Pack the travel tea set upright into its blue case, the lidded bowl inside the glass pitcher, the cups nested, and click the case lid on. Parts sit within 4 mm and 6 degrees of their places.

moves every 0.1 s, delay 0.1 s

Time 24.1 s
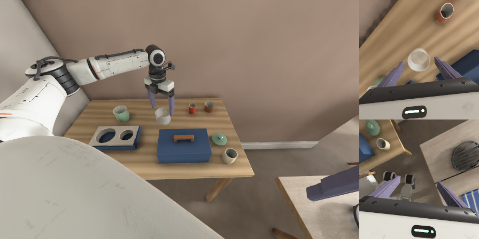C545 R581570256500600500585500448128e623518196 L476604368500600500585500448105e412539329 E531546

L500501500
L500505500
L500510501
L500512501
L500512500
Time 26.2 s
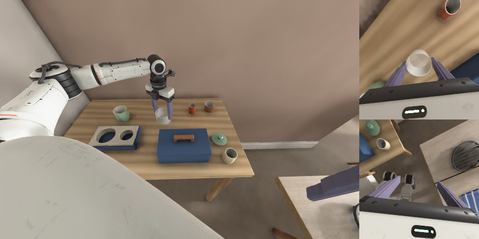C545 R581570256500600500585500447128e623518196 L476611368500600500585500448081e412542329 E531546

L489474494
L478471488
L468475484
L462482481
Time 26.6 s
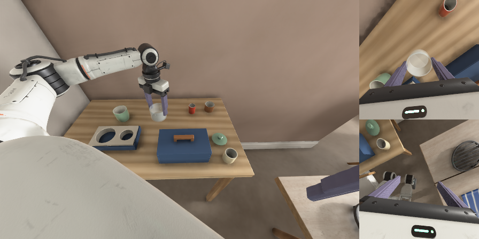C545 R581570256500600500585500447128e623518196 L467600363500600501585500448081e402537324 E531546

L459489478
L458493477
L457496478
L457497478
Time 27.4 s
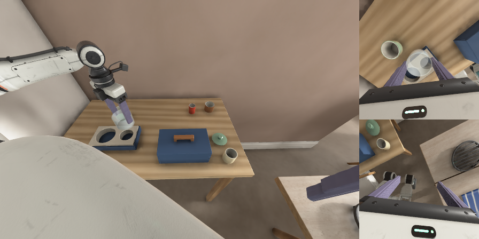C545 R581570256500600500585500447128e623518196 L429596344501600500585500447081e374532292 E531546

L459504479e483498457
L464507481
L474509486
L485510492
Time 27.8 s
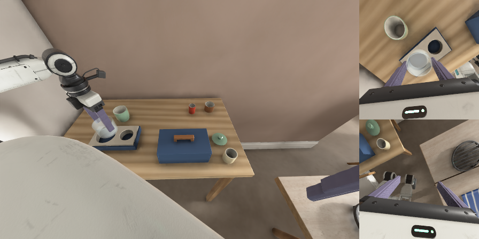C545 R581570256500600500585500447128e623518196 L414599336501600500585499448081e368530276 E531546

L493506497
L498501499
hold
hold
L500502500
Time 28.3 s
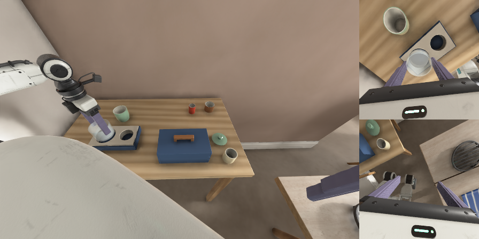C545 R581570256500600500585500447128e623518196 L412601335500600500585500448081e368530274 E531546

L500505500
L500509500
L500513500
L500514500
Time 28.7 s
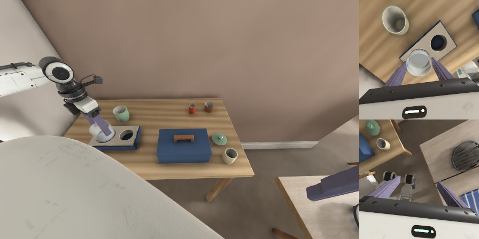C545 R581570256500600500585500447128e623518196 L412603335500600500585500448081e368530274 E531546

L500513500
L500509500
L500506500
hold
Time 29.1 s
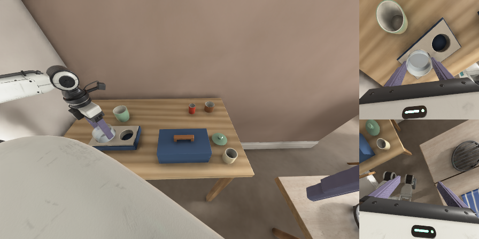C545 R581570256500600500585500447128e623518196 L412609335500600500585500448081e368529275 E531546

hold
L500501500500500500514
hold
hold
hold
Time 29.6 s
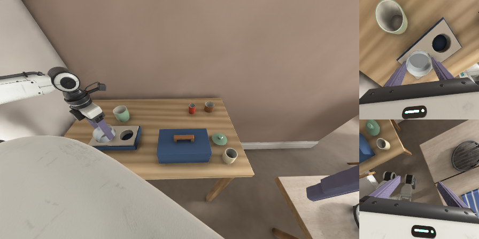C545 R581570256500600500585500447128e623518196 L412610335500600500585500448082e368529275 E531546

hold
hold
L500491500
L500481501
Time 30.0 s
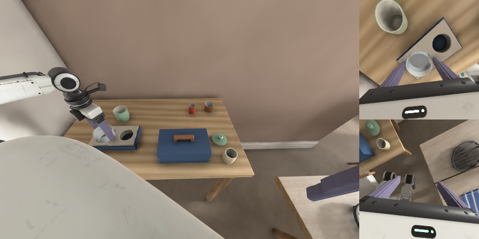C545 R581570256500600500585500447128e623518196 L412610335500600500585500448095e368529275 E531546

L502472508e501504505
L504467518e503506515
L506474532e509506532
L508484543
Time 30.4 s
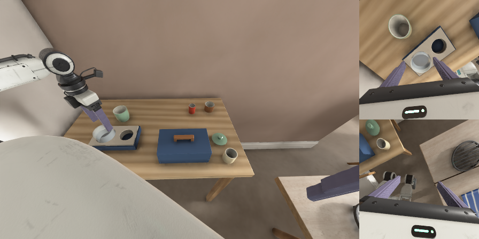C545 R581570256500600500585500447128e623518196 L413597341500600500585500448095e369531278 E531546

L509493549
L509499549
L508508545
L507515539
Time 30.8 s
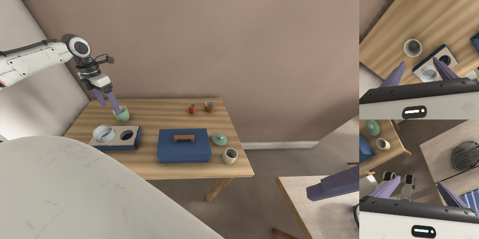C545 R581570256500600500585500447128e623518196 L417595361501600499585499448095e376533296 E531546

L504519526
L502518513
L500511504
hold
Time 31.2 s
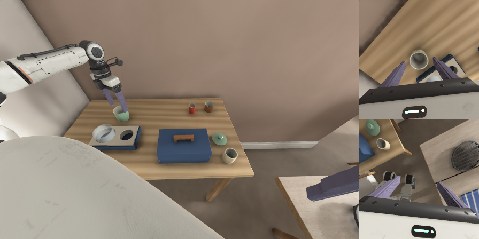C545 R581570256500600500585500447128e623518196 L419602371500600499585499448095e382535306 E531546

hold
hold
L500505500
L500510500
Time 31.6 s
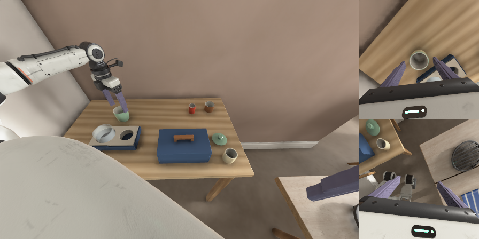C545 R581570256500600500585500447128e623518196 L419603371500600500585500448095e382535305 E531546

L499512500
L500510500
L500506500
hold
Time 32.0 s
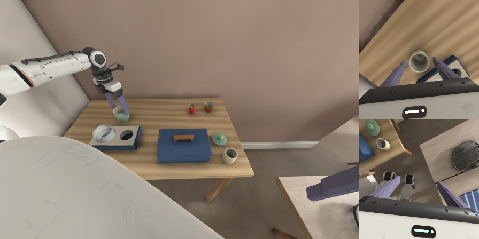C545 R581570256500600500585500447128e623518196 L418607371500600500585500448095e382535305 E531546

hold
L500500500500500500470
hold
hold
hold
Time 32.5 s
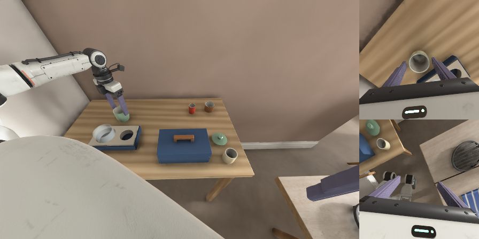C545 R581570256500600500585500447128e623518196 L418607371500600500585500448071e382535305 E531546

hold
hold
L500500500500500500491
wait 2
L500491500
L500480499
L499467494
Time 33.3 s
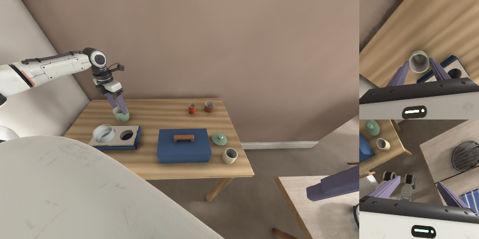C545 R581570256500600500585500447128e623518196 L418605371500600500585500448070e382535305 E531546

L498459488
L496460477
L493467465
L492480456
